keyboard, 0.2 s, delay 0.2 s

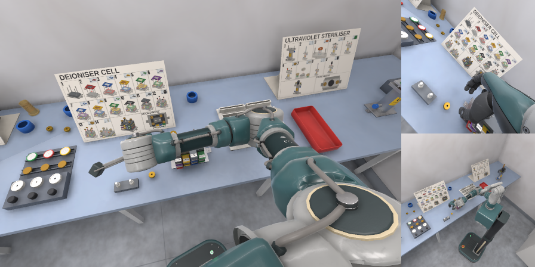R -195 555 285, 0 100 0, -44 0 90, 41, tips 15 19 124, 23 75 125, 6 75 125, -10 40 66, -22 39 60. Base. Head -27 55. Camera 714, 0 82 57, 100 0 0

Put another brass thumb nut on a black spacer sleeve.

> f29 w1
